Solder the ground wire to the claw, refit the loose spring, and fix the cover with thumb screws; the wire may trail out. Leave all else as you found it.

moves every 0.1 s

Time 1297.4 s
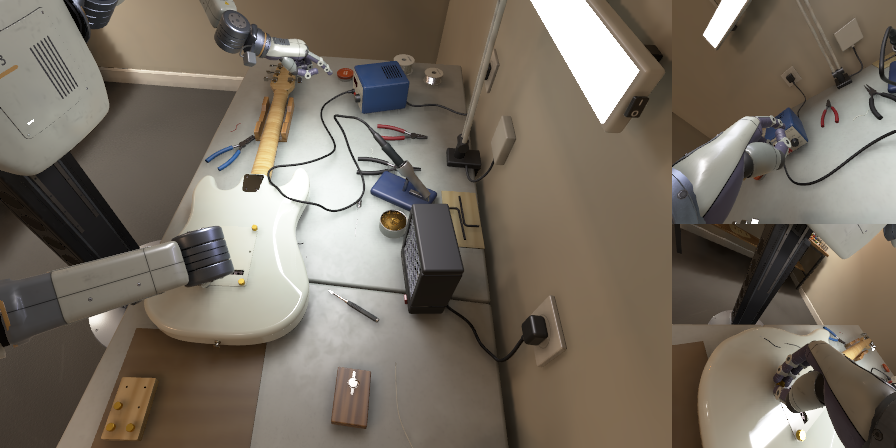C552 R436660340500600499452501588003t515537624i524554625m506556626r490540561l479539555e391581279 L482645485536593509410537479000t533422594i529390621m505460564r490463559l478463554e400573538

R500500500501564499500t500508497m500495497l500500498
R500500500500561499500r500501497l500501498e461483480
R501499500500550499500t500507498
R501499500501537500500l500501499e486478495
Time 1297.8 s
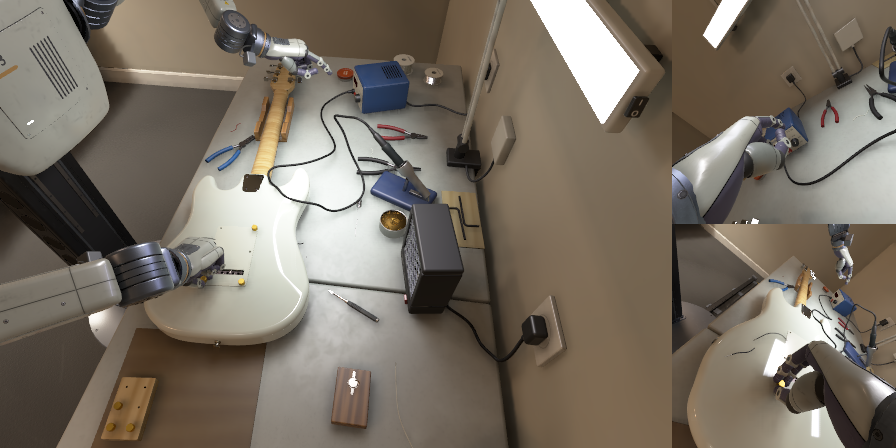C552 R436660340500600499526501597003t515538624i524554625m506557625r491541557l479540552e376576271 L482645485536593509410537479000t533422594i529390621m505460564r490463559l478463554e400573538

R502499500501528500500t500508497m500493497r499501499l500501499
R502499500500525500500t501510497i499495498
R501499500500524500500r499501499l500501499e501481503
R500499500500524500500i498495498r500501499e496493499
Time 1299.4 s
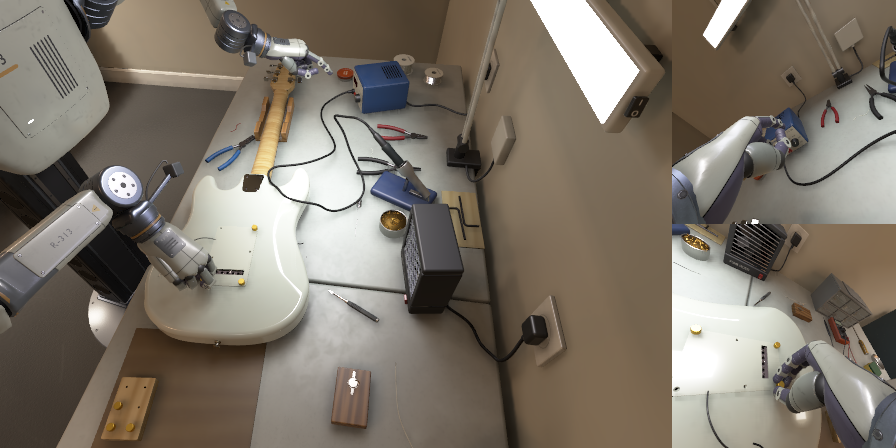C552 R436659341501600501578500438002t515537624i524552625m506556625r490543556l478542551e388597279 L482645485536593509410537479000t533422594i529390621m505460564r490463559l478463554e400573538

R500500500499564501500e549501540
R501500499499565501500e547482538
R500499499499554501500e535477529
R500499499499533501500t503508498i499500500m500494498
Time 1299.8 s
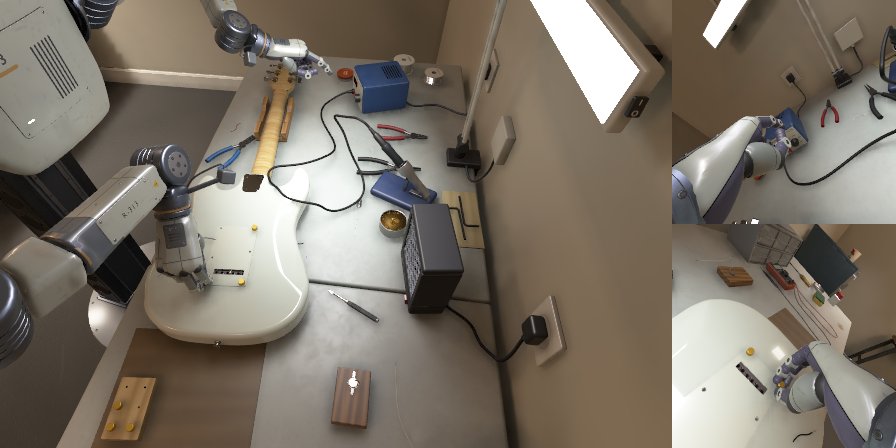C552 R437659341501600500511500401002t513537624i524551625m506557625r490543556l478542551e405594292 L482645485536593509410537479000t533422594i529390621m505460564r490463559l478463554e400573538

Rt504509498i499500500m500493497
Rt504508498
hold
Rt503508497m499495497
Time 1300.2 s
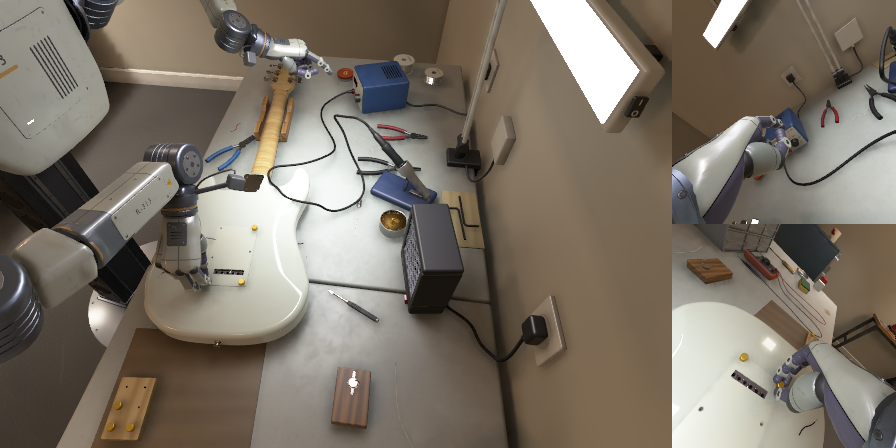C552 R437659341500600499500499400003t514536624i523553625m507556626r490543556l478542551e406593294 L482645485536593509410537479000t533422594i529390621m505460564r490463559l478463554e400573538

R500500500500499500500t501503499i500499500m500498499e501494499
R500499499500498500500t500499500i500501500m500501500e502490500
Rt500497500i500503500m500503500e501492499
R499499500500495500500t500495500i500505500m500505500
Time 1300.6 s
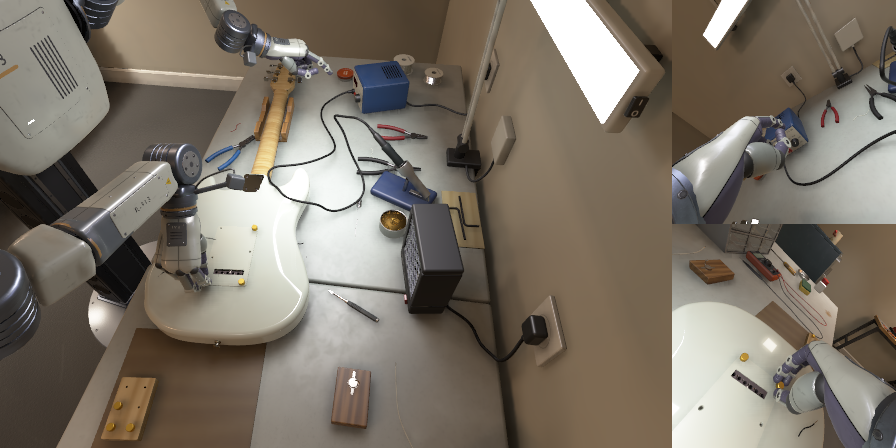C552 R437659341500600499502499400007t513534624i524554625m507558626r490543556l478542551e407591294 L482645485536593509410537479000t533422594i529390621m505460564r490463559l478463554e400573538

R499500500501478500500t501495500i500509500m500506500r500499502l500499501
R500501500501457500500t501497500m500504500r500498506l501498505e488480484
R500500500500443500500t501500500i500504500m500501500r500498504l500499504
R499499500500438500500t501501500r500498506l500499503e473471472
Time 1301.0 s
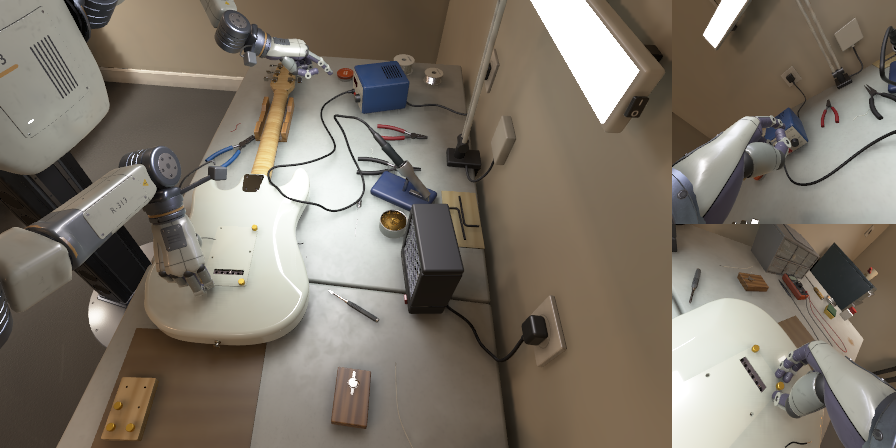C552 R437659341500600500544500410018t514530624i524563625m507563626r490541560l478540555e403585289 L482645485536593509410537479000t533422594i529390621m505460564r490463559l478463554e400573538

R499499500500437500500r500499505l500500502
R499500499500437499500e455474464
R499500499500437499500r500500502l501500502
R499500500500438500500r500500501
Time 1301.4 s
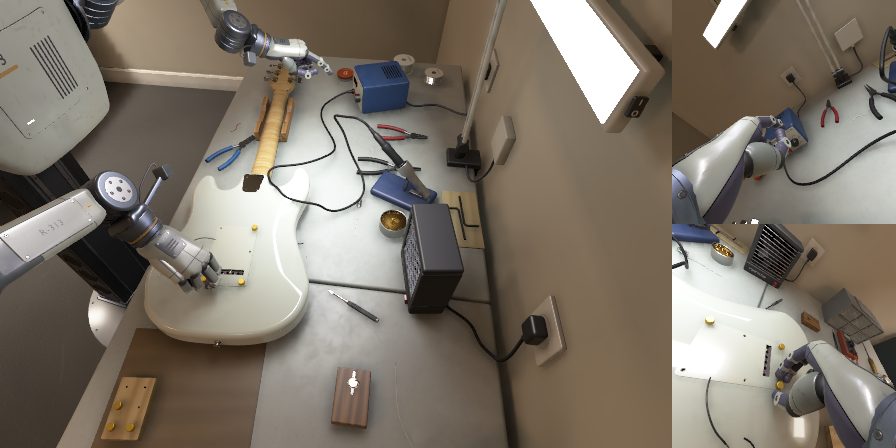C552 R436660341500600499595500470017t515531624i524563625m507563626r490540565l478540557e388576277 L482645485536593509410537479000t533422594i529390621m505460564r490463559l478463554e400573538

R500499500500437500500l500500502
R500499500501440500500l500500502
R501499499501453499500e488468499
R502499499502470499500
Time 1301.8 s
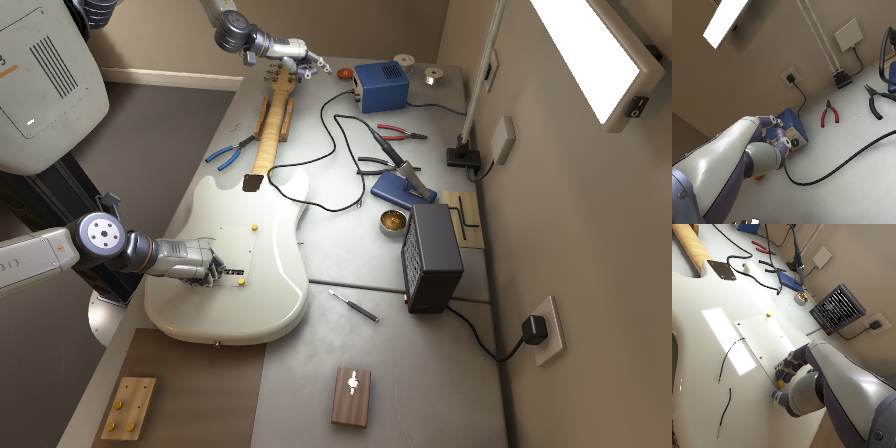C552 R436659341500600499590500543017t515531624i524563625m507563626r490540566l478539559e376567272 L482645485536593509410537479000t533422594i529390621m505460564r490463559l478463554e400573538

R501500499501481500500
R501500499500485501500
R500500499500485501500e509483509
R501500499500485500500e505491505
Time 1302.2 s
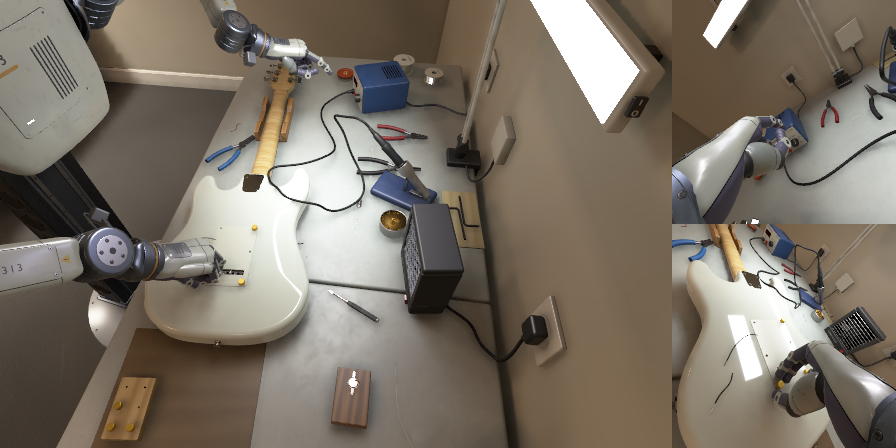C552 R436659341500600499578500563017t515531624i524563625m507563626r490540566l478540559e380558275 L482645485536593509410537479000t533422594i529390621m505460564r490463559l478463554e400573538

R500500499500485500500e501498501
R501499500500485500500e502498501
R501499501500489500500
hold
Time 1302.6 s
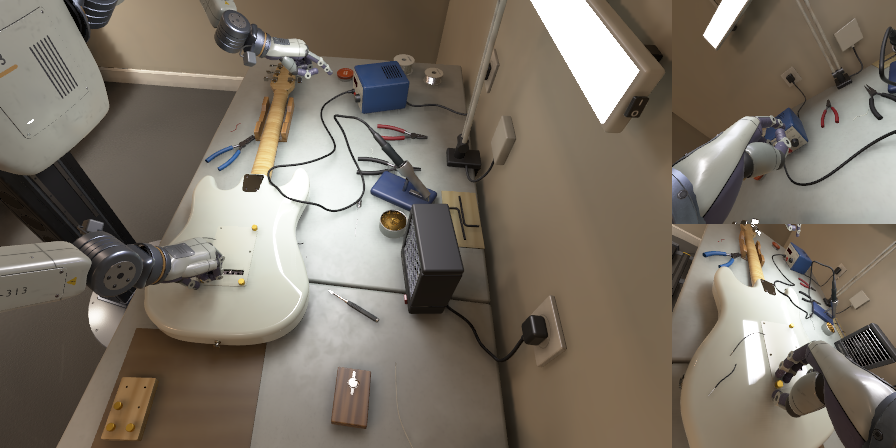C552 R436659340500600500565500576017t515531624i524563625m507563626r490540566l478540559e380557276 L482645485536593509410537479000t533422594i529390621m505460564r490463559l478463554e400573538

hold
hold
R499500500t500504500i500497500m500496500e497504497
R498500500500502500500t500505500i500496500m500494500e493508494
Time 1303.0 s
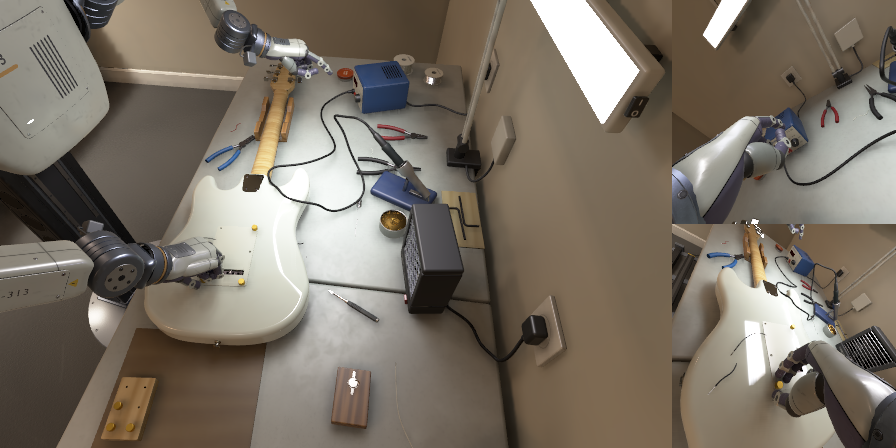C552 R436659341500600500564500577015t515532624i524562625m507562626r490540566l478540559e380557276 L482645485536593509410537479000t533422594i529390621m505460564r490463559l478463554e400573538

R498500500500503500500t500505500i500496500m500494500e491511492
R499500500500503500500t500505500i500495500m500494500e492512493
R499500500500503500500t500505500i500495500m500499499e492512493
R499501500500504500500t500500499i500495500e490515492
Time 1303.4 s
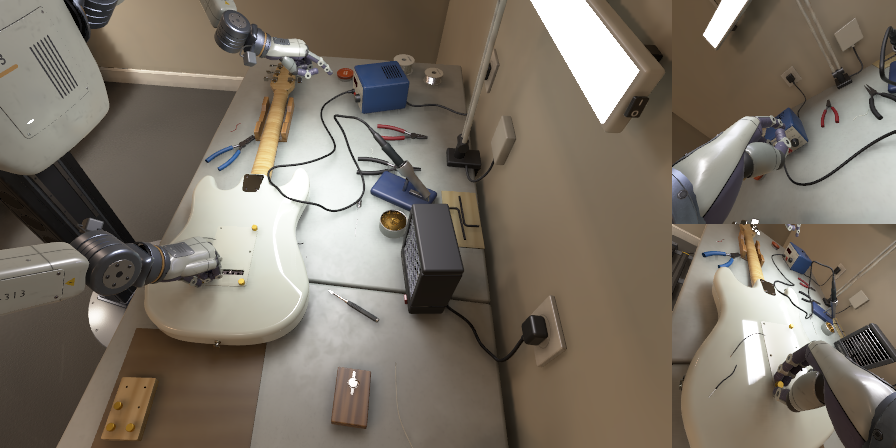C552 R436659341500600500567500574006t515536625i524556626m507557626r490540566l478540559e377561273 L482645485536593509410537479000t533422594i529390621m505460564r490463559l478463554e400573538

R498501501500512500500t500503499i500499500m499497499e483529487
R499501500500522500500t501507498i499498499m499493498
R500500499500529500500t502512497i499496498m499491497r500500497l501500498
R500501499500533500500t503514496i499495498m500490496
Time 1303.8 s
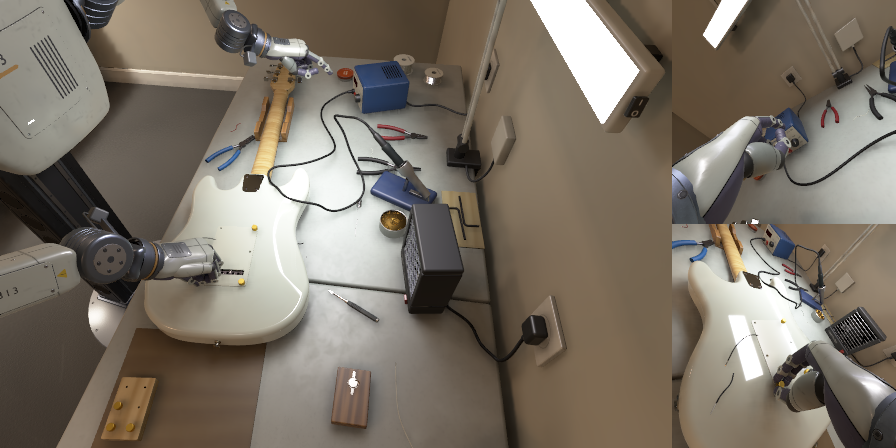C552 R436659341500600499582500557003t514538624i524555625m506557626r490540565l479540559e371573269 L482645485536593509410537479000t533422594i529390621m505460564r490463559l478463554e400573538

R500501500500541500500t502513496r500500497l501500497
R500500500500549500500i498494498r500500497
R501500500500557499500i498495498l500500498e528531513
R501501500500561499500t504512496r500500497l500500498
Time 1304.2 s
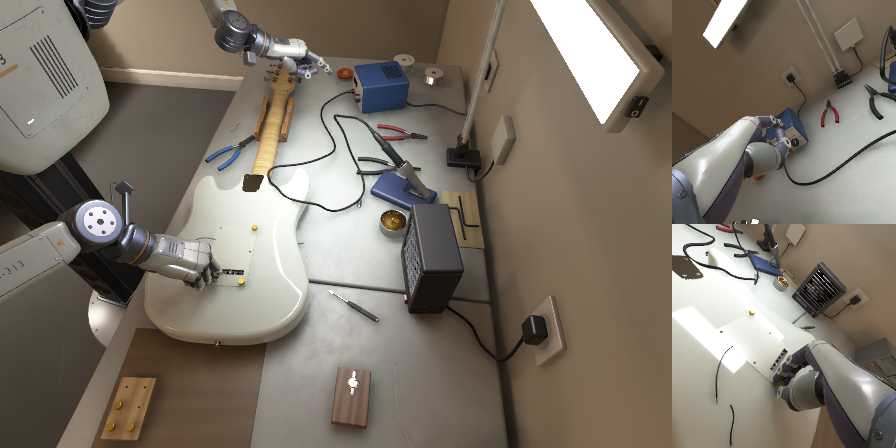C552 R436659341500600500600500502002t512539624i524553625m507558627r490540561l479540556e374585270 L482645485536593509410537479000t533422594i529390621m505460564r490463559l478463554e400573538

R501501499500562500500t505508497i499498499m499491496l500500498e551525530
R501501499500562500500t507509497r500501497l500501498
R500501498500563501500t507511497m498489495l500501498e548525538
R499501498500564501500t507513496m498488494r500501498l500501498e546513539
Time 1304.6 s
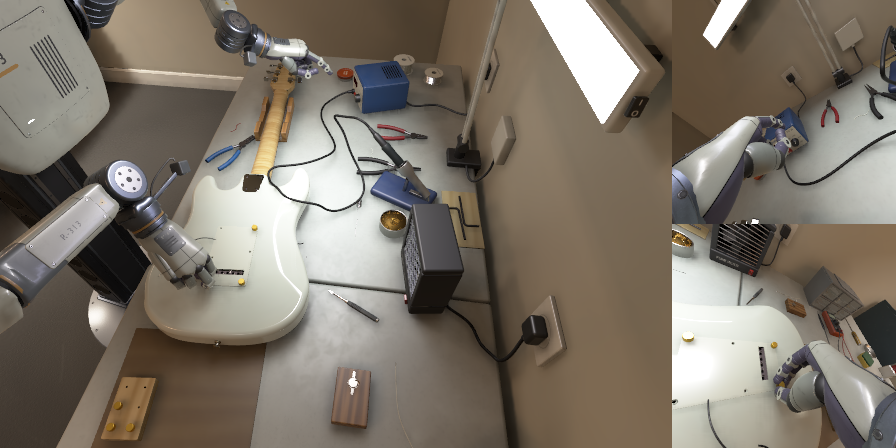C552 R436659341501600501572500430002t513538624i523552624m507558627r490541558l479541553e392595281 L482645485536593509410537479000t533422594i529390621m505460564r490463559l478463554e400573538

R499501498500562501500r500501498l500501498e544493538
R499500498499560501500i499498499e540476534
R499500498499544501500m500489495r499501499e527477524
R498500498499524501500i500501500m500489495r499502499
